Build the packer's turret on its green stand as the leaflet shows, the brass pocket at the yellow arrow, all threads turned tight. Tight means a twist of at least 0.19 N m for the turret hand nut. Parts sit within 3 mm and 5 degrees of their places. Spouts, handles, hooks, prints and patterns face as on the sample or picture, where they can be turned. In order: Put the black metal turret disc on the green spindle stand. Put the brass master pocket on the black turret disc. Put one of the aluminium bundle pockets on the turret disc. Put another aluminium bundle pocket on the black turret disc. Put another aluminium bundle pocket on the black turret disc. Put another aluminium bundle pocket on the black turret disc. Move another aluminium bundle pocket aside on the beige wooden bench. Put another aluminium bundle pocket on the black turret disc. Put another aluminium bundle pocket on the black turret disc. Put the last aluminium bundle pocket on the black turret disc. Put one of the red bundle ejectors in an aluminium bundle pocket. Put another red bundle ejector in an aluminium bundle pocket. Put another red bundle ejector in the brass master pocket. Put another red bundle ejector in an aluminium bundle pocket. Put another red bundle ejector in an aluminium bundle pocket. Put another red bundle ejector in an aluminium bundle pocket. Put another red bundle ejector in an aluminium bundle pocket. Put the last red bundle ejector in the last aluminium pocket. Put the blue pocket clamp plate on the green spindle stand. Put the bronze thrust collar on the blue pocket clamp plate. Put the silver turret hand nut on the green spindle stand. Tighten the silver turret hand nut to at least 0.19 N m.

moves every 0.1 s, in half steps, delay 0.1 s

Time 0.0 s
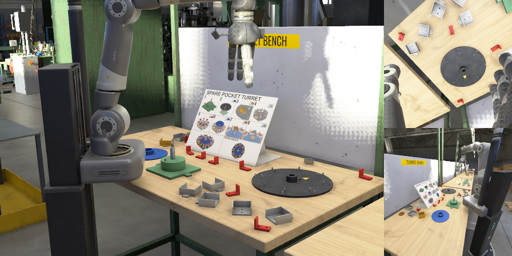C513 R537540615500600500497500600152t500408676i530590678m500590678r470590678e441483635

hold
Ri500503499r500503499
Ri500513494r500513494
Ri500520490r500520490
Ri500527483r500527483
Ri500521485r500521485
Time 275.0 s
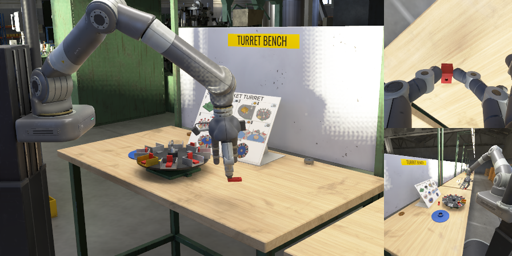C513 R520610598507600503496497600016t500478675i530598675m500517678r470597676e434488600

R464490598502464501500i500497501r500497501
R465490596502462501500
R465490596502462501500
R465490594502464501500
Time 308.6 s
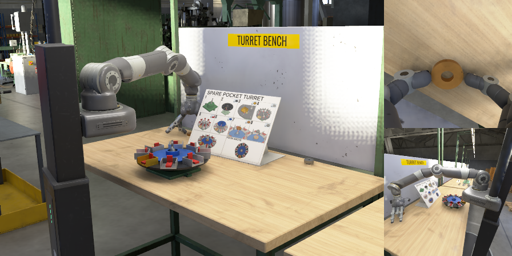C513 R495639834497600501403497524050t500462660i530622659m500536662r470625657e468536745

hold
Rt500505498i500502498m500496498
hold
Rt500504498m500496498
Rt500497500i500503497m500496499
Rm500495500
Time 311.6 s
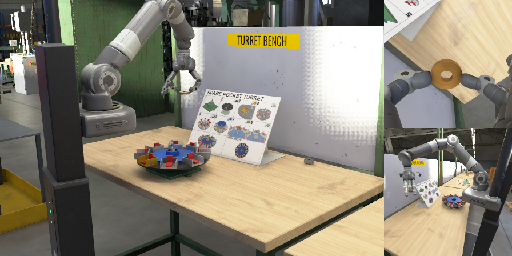C513 R487577802497600501401497510042t500464659i530600674m500529660r470595676e467478710

R494500480497498501500e504494487
R499514493
hold
hold
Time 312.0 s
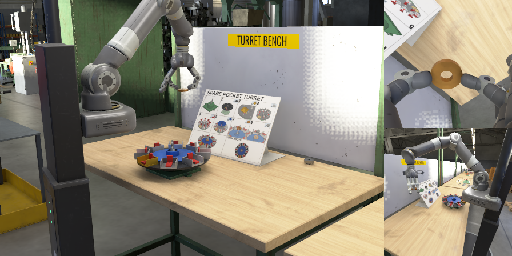C513 R486575797497600500400497508042t500464659i530600674m500529660r470595676e466475706

hold
hold
B498500497
B492500490
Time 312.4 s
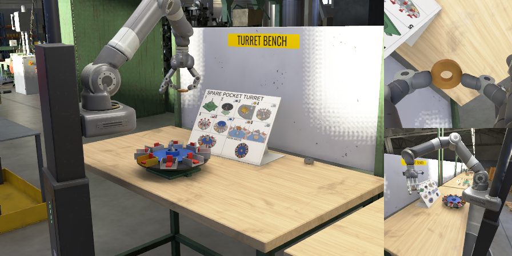C513 R486576797496600500400496508042t500464659i530600674m500529660r470595676e467475706

B483500479
R500498496 B474501467
B466501456
R502498496 B459502448
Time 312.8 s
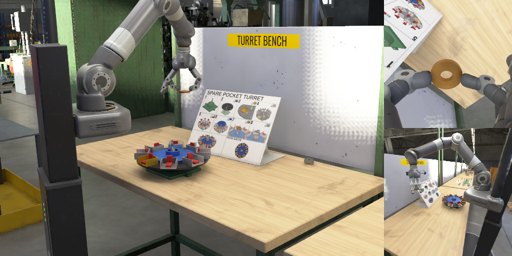C513 R488576789496600500401496514042t500464659i530600674m500529660r470595676e463475699

B452503440
B447503434
R499498497 B443504430
R498498499 B441504425
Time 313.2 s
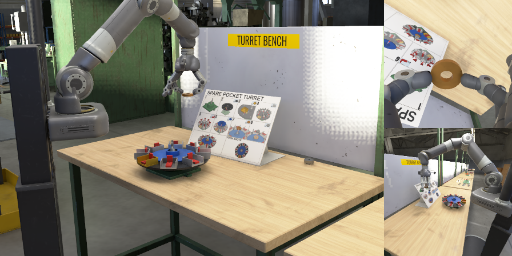C513 R491576763496600501405496532042t500464659i530600674m500529660r470595676e451475679

B440504424
B440504424
B440504425
B443504428
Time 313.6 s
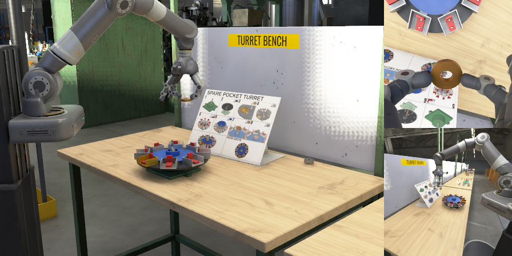C513 R488576730497600502415496553042t500464659i530600674m500529660r470595676e429475658

B447504433
B453503440
B458503449
B466502458
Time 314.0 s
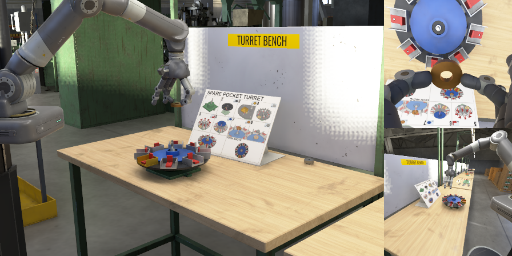C513 R479576701497600502428496569042t500464659i530600674m500529660r470595676e406475643

R502500501 B474502469
R503500504 B482501479
B491501489
R498500504
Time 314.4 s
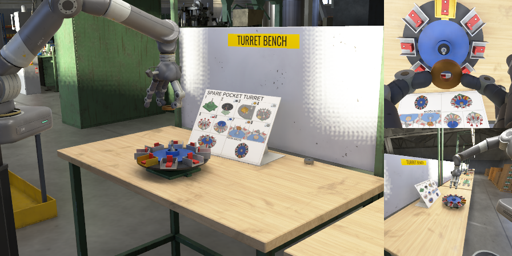C513 R472576688498600503436496576042t500464659i530600674m500529660r470595676e393475638

hold
hold
hold
hold
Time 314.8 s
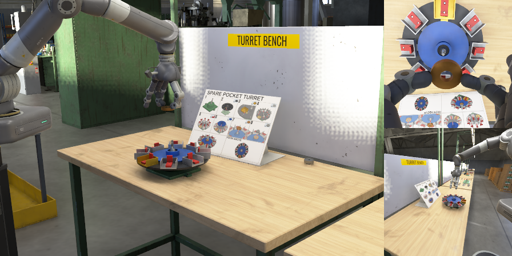C513 R471576688497600503436496577042t500464659i530600674m500529660r470595676e393475638

R500498500
hold
hold
R500500500 B500500500
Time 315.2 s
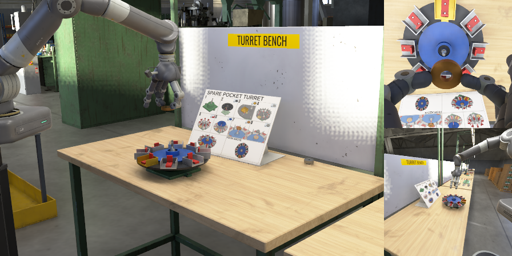C513 R471576688497600503436496577042t500464659i530600674m500529660r470595676e393475638

R510506503502500501500
R518516504504498502500
R514536502
R506552501
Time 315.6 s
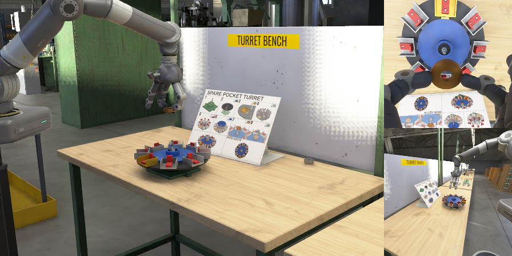C513 R474578689497600504436495576042t500464659i530600674m500529660r470595676e395477638

R500558500
R498558499500500500500
R498558499
R500558500
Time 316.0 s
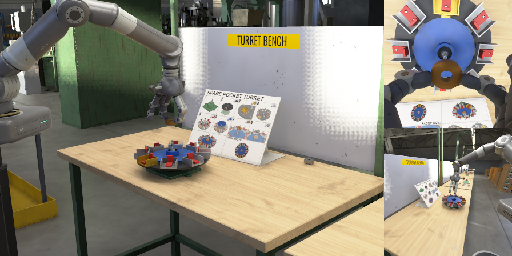C513 R474591689496600504436494576042t500464659i530600674m500529660r470595676e400482638

R500558500
R500554500
R500538500
R500518500
